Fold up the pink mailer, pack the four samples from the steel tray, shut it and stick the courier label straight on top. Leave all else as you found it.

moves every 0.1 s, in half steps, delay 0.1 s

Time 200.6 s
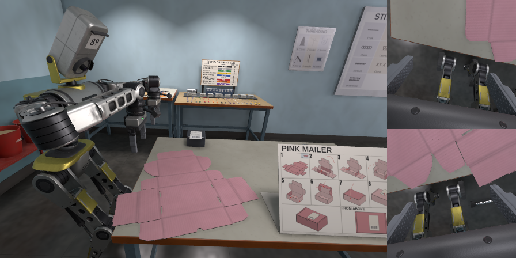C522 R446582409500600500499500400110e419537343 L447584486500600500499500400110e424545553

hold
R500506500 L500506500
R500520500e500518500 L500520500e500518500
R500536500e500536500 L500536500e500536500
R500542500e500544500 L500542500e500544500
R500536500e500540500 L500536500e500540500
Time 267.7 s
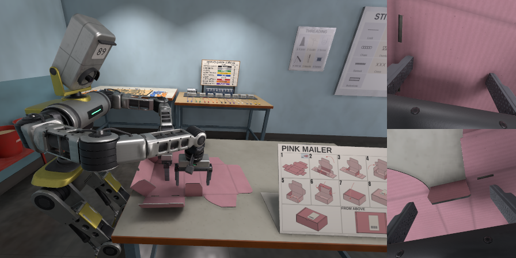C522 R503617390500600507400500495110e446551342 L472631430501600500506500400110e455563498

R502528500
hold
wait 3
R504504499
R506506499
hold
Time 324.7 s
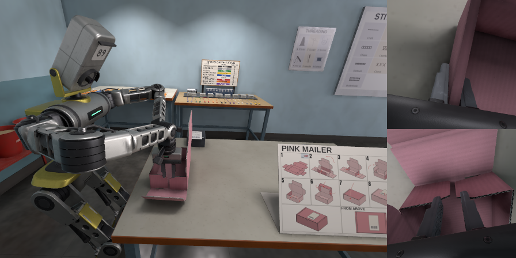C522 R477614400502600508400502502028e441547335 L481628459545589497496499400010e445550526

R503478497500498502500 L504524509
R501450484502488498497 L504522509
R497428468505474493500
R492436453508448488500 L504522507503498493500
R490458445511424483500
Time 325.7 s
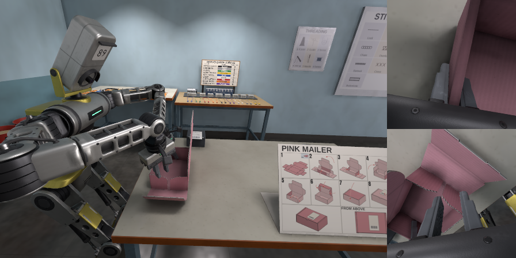C522 R474596379507596527437525426026e420547314 L481628459545589498497499400010e445550526

R512512424512416481496
R508532423516452488500
R500554422520490498494
R499576447522510506500
R501586484522514508494
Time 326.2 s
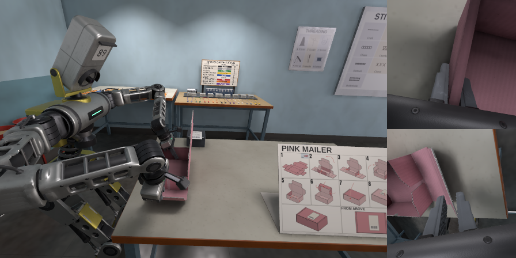C522 R476602358501590544487543411016e409554307 L481628460545589498497499400010e445550526

R502584520520514506500
R503574544520512506500e513516505
R505558564518510506500e525514511
R506542568513508505500
R502524547
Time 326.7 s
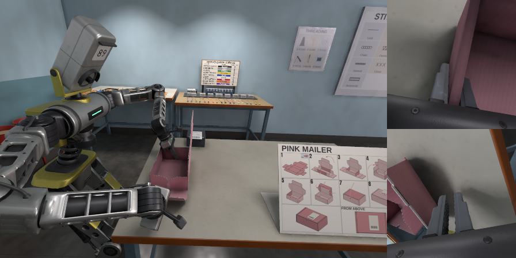C522 R476622364502580560474558423010e410561308 L481628460545589498497499400010e445550526

R502508518502502500503
hold
R502500500500500500496
hold
hold
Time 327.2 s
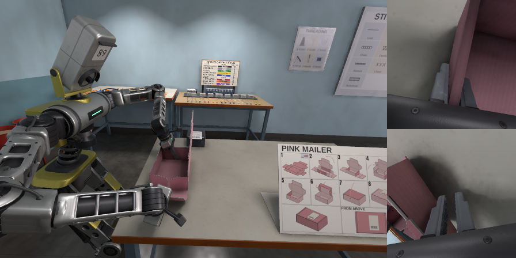C522 R476625370502578563472561426008e411562309 L481628460545589498497499400010e445550526

hold
hold
hold
R504504501
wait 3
R503496526502500502500
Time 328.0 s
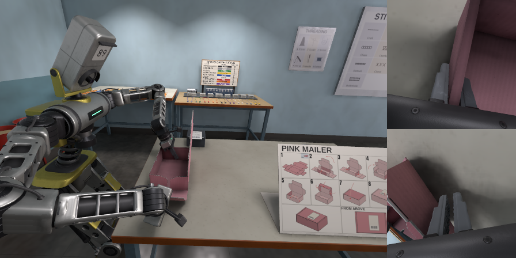C522 R476626370502578563472561426008e412562309 L481628460545589498497499400010e445550526

R506490548504502501511
R504484546
R502478530502500500513
R499478525505502503500
R497480523509504504515
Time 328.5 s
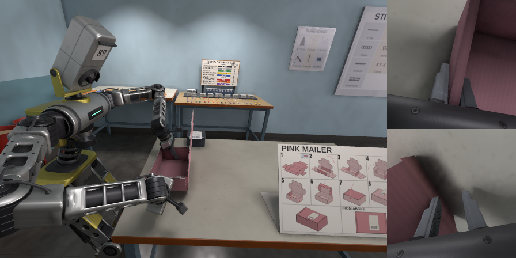C522 R477621379502576565471562427032e414562310 L481628460545589498497500400010e445550526

R497482523513506505500
R497486525514508507507
R496486531514506507500
R502482538511504506500
R519478549504500501500
